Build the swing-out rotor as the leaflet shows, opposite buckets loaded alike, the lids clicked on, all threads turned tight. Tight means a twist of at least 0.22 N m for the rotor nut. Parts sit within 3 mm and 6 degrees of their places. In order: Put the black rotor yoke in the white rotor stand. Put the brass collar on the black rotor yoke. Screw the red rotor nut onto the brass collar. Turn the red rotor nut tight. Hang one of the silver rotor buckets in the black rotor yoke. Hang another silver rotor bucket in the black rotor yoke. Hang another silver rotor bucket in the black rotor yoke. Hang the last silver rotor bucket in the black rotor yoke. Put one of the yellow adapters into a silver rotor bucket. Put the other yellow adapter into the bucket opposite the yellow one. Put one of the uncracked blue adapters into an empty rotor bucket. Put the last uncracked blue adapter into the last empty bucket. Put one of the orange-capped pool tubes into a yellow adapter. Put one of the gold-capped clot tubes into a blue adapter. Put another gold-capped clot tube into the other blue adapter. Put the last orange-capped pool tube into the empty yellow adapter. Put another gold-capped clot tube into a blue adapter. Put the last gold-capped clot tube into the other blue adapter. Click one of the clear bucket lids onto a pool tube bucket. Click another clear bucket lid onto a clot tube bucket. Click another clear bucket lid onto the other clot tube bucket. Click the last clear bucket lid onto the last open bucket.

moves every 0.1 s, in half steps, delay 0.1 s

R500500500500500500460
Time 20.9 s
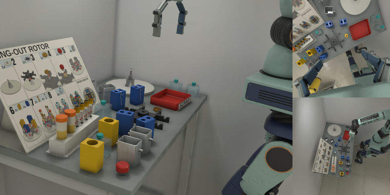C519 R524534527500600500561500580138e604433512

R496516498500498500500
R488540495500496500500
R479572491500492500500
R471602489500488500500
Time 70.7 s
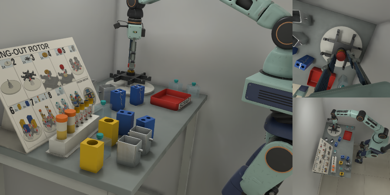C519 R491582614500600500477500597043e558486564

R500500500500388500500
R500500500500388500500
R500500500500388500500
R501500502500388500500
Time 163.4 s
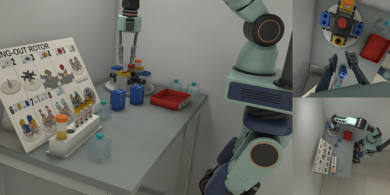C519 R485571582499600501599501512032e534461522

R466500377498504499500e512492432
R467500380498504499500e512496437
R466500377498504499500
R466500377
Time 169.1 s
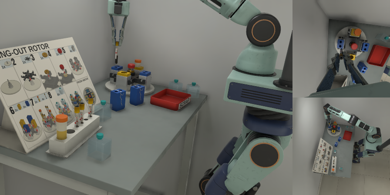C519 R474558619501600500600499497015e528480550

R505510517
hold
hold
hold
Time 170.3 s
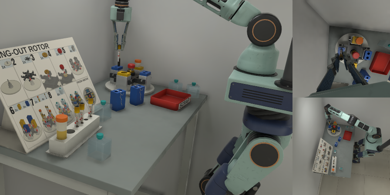C519 R476568624501600504600499497015e526485553

R502536499
R502520499
R500512500
hold
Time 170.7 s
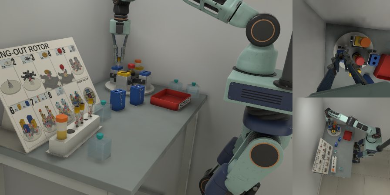C519 R476581625502600504600498497014e524490553

hold
R500500500
R500500500500500500510
hold
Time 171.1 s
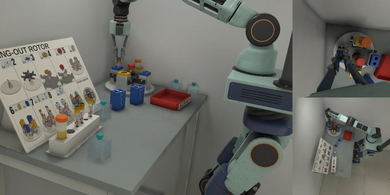C519 R476581625502600504600498497014e524490553

hold
hold
R500496500
R500476500
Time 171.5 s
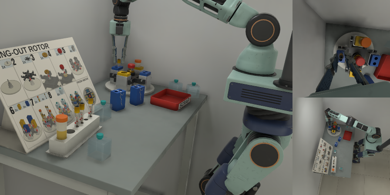C519 R476581625502600504600498497025e524490553

R498456494500500500507
R496454470500498500500
R494464441500496500500e496460447
R491480409500492500500e493454423
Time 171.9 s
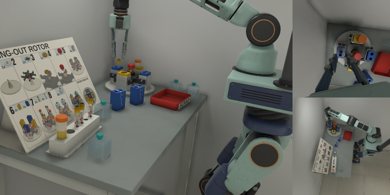C519 R475573621501600504600499498032e525485550

R487494385498490499500
R487500377498490499500
R487500377499490498500
R487500377500490500500
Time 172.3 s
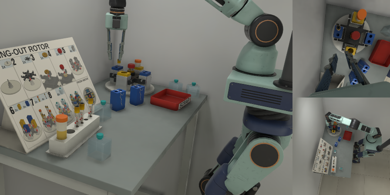C519 R472571596501600503600499506032e525475532

R487500377498490501500e514470422
R489500377498490499500
R487500377498488499500
R487500377498488499500
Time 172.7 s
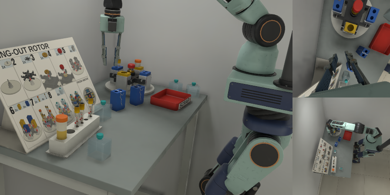C519 R470571568501600503599499514032e529467514

R487500377498490499500
R487502377498490499500e520492436
R487502377498490501500e520494438
R487500377498490501500e522496444
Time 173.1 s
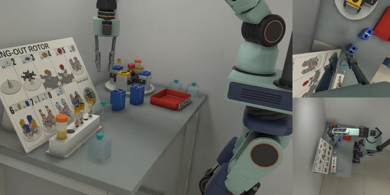C519 R467571541501600502598499522032e534464500

R487498377498490501500e519498449
R487500379498490501500e517502450
R487502377498488501500
R489508385498490499500
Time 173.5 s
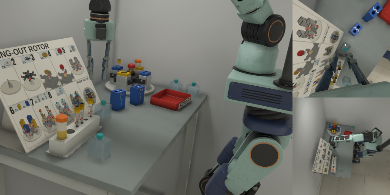C519 R464571514500600501596500529032e538463488

R490514397498492499500
R493522431498494501500
R497526466
R497518490
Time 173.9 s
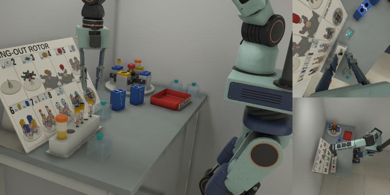C519 R462575495500600501594499535032e540466480

hold
R500500500
hold
R500504500
R502524499500498500500
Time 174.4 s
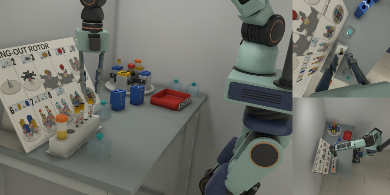C519 R462576494500600500594500535032e539467479

R504544501
R502544501
R501532502500500500478
R500518500
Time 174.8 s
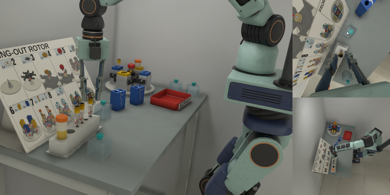C519 R462584494500600500593500536032e537470479

hold
hold
hold
hold
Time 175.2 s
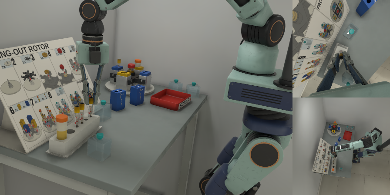C519 R462586494500600500593500536015e537471479

R500496500
R500480500
R500460500e513486496
R500440500
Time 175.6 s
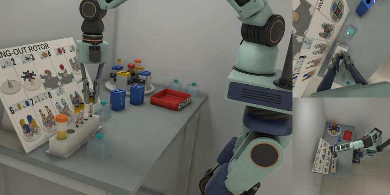C519 R462584494500600500593500536015e537470479

R501428504
R510424528
R524428558
R537448589
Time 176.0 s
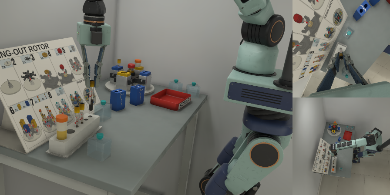C519 R463570497500600500593500536015e542464481

R545468612
R548484620e514468544
R549490619e509476541
R549494619
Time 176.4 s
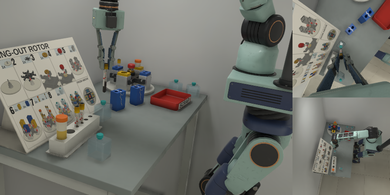C519 R473561519500600499593500536015e547454491

R548494622
R548494620
R547494618
R549494619e497494549
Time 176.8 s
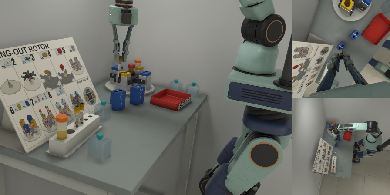C519 R483560546500600499593500536015e548450502

R549492619e494500547
R550494621
R549494619
R549494617
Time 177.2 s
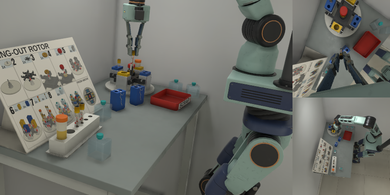C519 R494558573500600499593500536015e547449514

R549494617
R546496616
R543500604e486520556
R530512573
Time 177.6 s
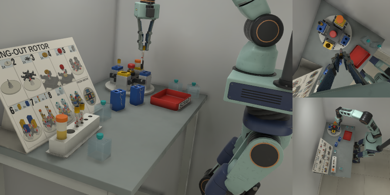C519 R505557598500600499593500536015e545451529

R515520539
R506514515
hold
hold
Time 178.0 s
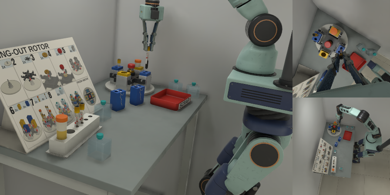C519 R510560609501600500593500536015e543455536

hold
R500510500
R500520500
R500526500
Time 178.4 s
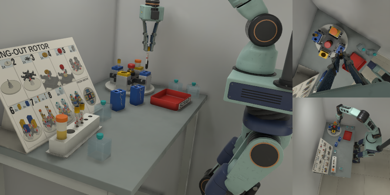C519 R510561609501600500593500536015e543455536

R500530500
R500544500
R500558500
R500560500
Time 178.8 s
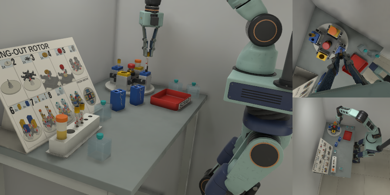C519 R510568609501600500593500536015e540458538

R500554500
R500540500
R500524500
R500510500
